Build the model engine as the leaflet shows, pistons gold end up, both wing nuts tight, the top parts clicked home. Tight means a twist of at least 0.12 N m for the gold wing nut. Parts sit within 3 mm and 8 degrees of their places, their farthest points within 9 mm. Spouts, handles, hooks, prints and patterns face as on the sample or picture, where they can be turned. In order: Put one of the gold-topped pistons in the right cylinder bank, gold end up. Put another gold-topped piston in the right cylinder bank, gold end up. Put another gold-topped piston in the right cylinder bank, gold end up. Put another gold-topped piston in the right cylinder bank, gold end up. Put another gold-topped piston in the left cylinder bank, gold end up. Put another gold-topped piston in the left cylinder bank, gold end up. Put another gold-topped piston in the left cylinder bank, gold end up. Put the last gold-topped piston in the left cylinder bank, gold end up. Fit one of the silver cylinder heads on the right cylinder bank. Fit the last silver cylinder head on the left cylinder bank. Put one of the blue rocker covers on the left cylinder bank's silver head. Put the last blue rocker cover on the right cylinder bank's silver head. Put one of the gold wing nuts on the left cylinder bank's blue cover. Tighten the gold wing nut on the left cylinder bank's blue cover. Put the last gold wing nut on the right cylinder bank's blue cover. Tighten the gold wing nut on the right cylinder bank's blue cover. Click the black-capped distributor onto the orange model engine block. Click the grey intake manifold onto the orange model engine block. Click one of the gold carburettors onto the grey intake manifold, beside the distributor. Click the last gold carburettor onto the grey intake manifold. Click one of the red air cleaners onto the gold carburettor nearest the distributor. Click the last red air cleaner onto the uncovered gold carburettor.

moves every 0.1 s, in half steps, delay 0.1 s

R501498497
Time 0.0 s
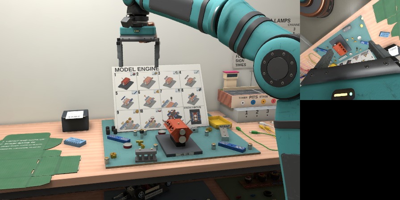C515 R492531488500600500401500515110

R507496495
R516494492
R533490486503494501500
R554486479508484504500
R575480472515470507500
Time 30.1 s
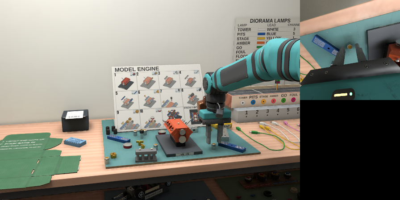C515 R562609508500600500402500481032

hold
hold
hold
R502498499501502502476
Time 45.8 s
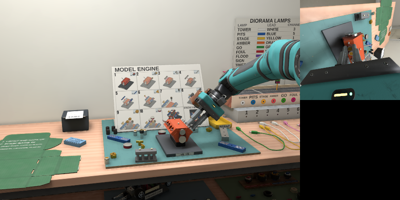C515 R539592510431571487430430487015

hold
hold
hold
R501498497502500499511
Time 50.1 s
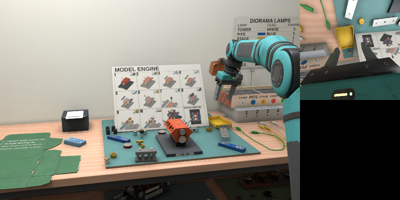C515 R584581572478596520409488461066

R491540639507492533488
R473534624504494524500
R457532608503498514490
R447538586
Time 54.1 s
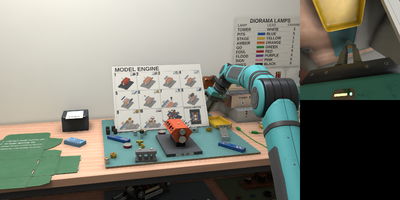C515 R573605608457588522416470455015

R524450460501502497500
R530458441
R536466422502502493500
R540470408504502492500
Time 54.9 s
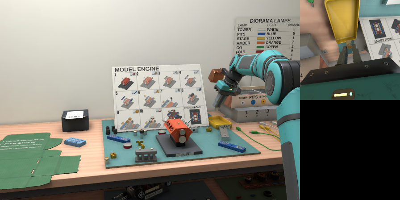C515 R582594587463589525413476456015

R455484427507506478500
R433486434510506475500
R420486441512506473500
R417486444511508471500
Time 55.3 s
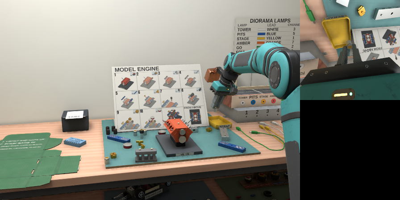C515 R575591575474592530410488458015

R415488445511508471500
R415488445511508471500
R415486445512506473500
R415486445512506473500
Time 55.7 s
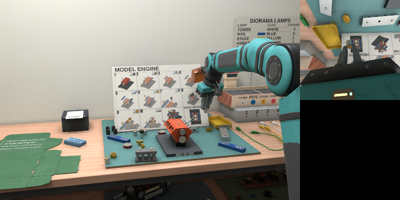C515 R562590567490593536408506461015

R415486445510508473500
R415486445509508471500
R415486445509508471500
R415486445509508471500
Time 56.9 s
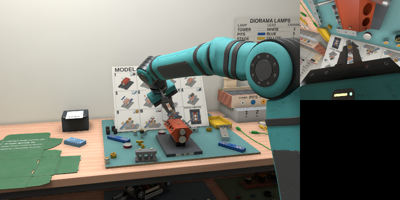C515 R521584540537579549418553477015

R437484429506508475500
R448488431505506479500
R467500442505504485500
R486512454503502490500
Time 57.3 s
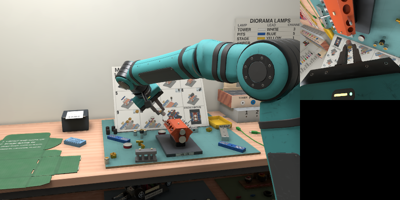C515 R511583530549571550425564482015

R507524470
R521528486
R524526496
R521518499
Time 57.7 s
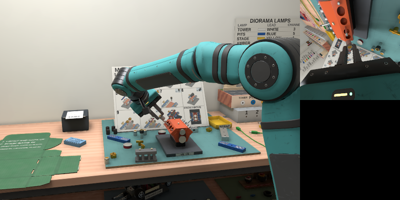C515 R511586525552569550427567484015

hold
R508502497
hold
hold
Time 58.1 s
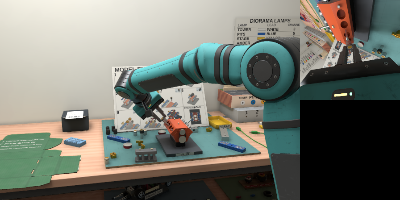C515 R513588525552569550427567483015

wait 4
R502498499499502504500
R502500499498502511500
R502500499496502514500
R504500499496502514500
R504498499498502511500
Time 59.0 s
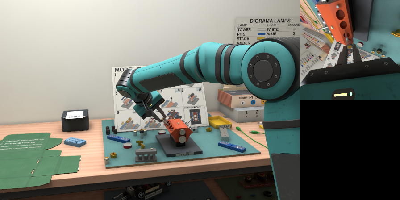C515 R513589526549572549424563483015

R502498499
hold
hold
hold
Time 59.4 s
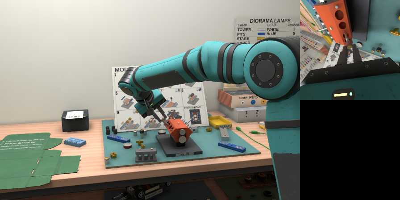C515 R513589526546575548421559483015

hold
R503498497
R506500498
R510504499
R510506499
R513506500
R513506500
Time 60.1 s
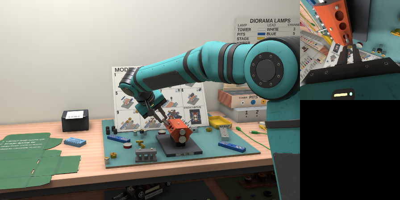C515 R514590526546575548421559483015

R513510500
R512508498
hold
hold
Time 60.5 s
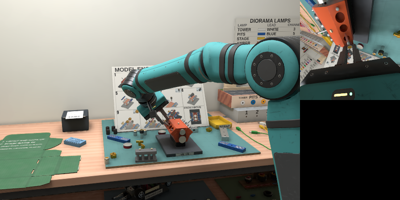C515 R516592526546575548421559483015

R502498499
hold
hold
R501498497500500500511
hold
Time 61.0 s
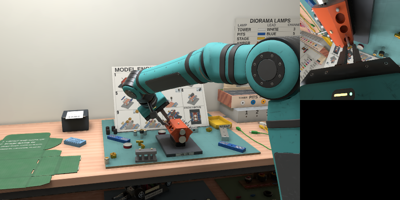C515 R517592526546575548421560483016

hold
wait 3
R495488498
R486482496
R471474502
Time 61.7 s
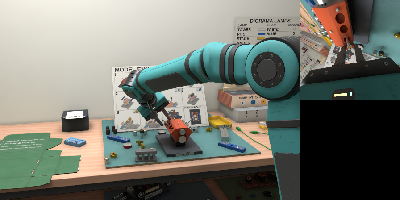C515 R516592526546575548421560483026

R461472509499502504500
R457480521500512513500
R460492531502524525500
R467502533502536535500
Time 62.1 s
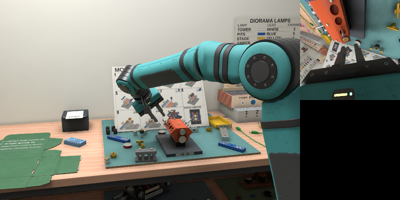C515 R510588528545576546419557486026

R473508531502544544503
R474512530502552548500
R474514530500556549500
R476518534498562549500
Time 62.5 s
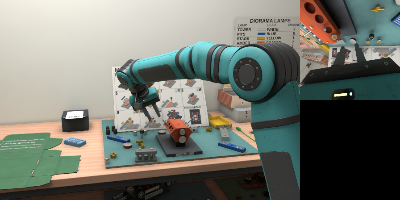C515 R505590533537585537407536508029

R476520536494568551500
R476522536492574549500
R476524536489576546500
R475524532487572543503
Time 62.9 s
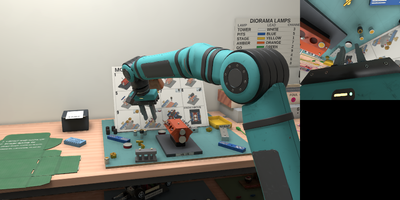C515 R501594539523595523410512543029

R478522529485568537500
R481522526484562533500
R483522523484556527500
R486530520484548522500
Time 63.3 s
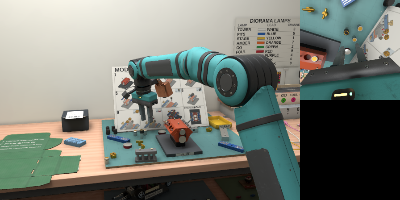C515 R497598544509599508431500573032

R487534517487538517500
R493536511491526510500
R498530505
hold
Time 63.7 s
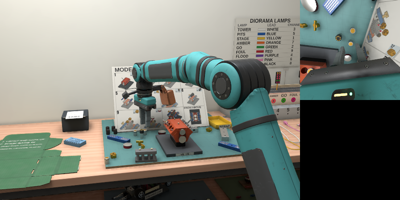C515 R495604547501600500448500585032

R499508498
hold
hold
hold
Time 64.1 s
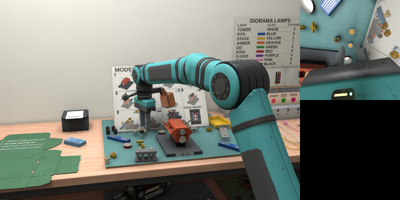C515 R495606547501600500449500586032

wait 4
R502500499501500502500
R502506499
R502516499
R502522499
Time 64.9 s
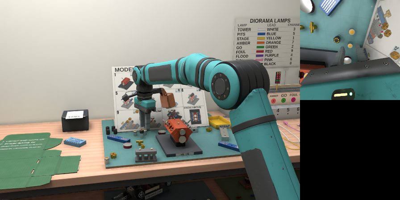C515 R495607548500600500449500586032

R502522499
R501516497
R501508497
hold
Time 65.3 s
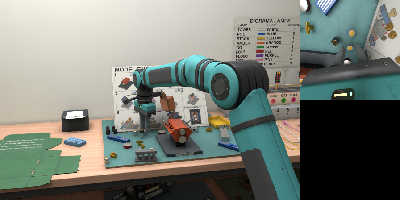C515 R495610548500600500449500586032

hold
R501498497500500500476
hold
hold
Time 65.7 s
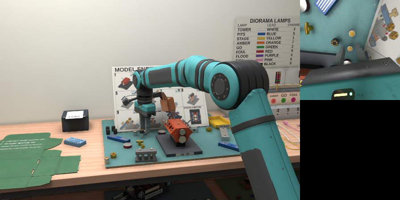C515 R495611548500600500449500586022

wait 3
R502486499
R503474497
R505454490501492496500
R510438480502482489500
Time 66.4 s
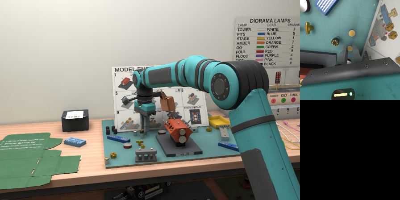C515 R495610548500600500449500586015

R513430470502464476500
R519428464500448464500
R522430459498436456500
R523432458494430451500
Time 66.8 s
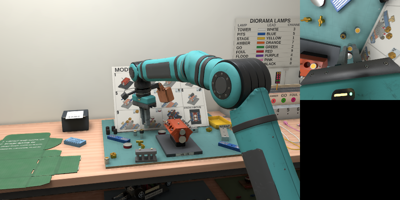C515 R497600544510599502436505577015

R523436456489430451500
R522440454487432450500
R523446452483438451500
R523450450480442454500
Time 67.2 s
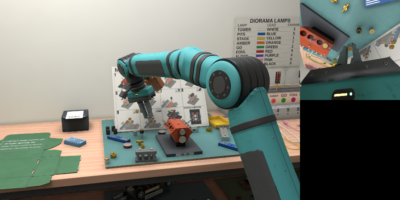C515 R500590537535594506416528547015

R523458450479448457500
R520464448477450457500
R521476446475454458500
R523484443474458461500
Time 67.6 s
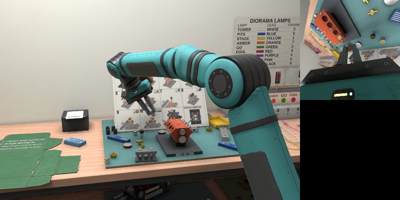C515 R503584530554583511416553516015

R531498443476466466500
R541510448480474473500
R548526462488484483500
R550536478
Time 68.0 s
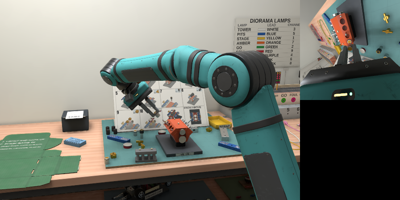C515 R508583521568572513428569491015

R542534492
R531528498
hold
R510506499
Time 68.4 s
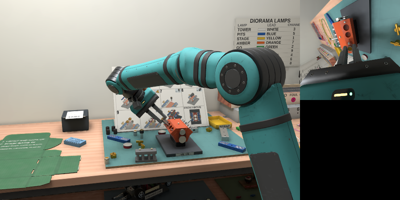C515 R515589519570570513431571487015

hold
hold
hold
R501496497
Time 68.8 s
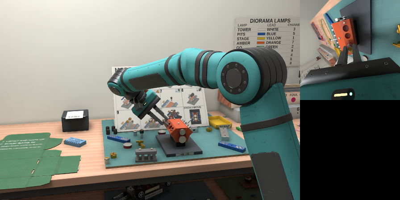C515 R516590519570570513431571487015

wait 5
R504500499
R506502498
R508504499
R510504499
R510504499
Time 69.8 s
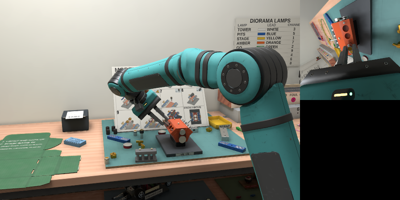C515 R516590519570570513431571487015

R510506499
R511506500
R511506500
R511504500
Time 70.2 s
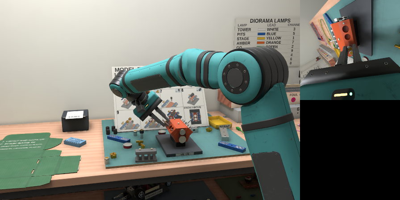C515 R517592519570570513431571487015

R508502499
R506500498
hold
hold
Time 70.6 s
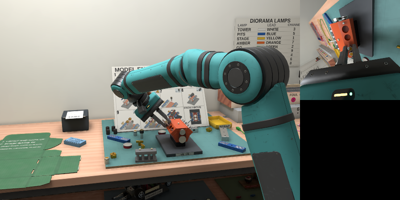C515 R519593520570570513431571487015

R503498497500500500511
hold
hold
hold
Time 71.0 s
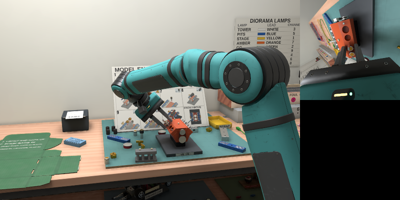C515 R519593520570570513431571487026

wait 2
R495490498
R484482497
R467474503
R451472513496496501500
R443480526484486510500
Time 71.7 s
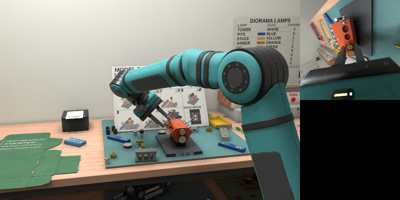C515 R517591520570570513431571487026

R438492536472472518500
R442504541461460528500
R447510544456450532503
R448516546456444537500
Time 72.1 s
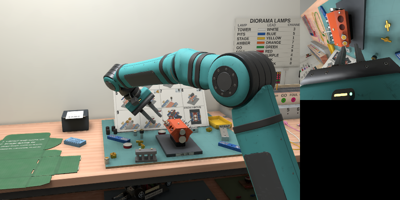C515 R507589525563577512428563470026

R449518547457438540500
R447520548458432544500
R448522550463430545500
R449524549467428545500
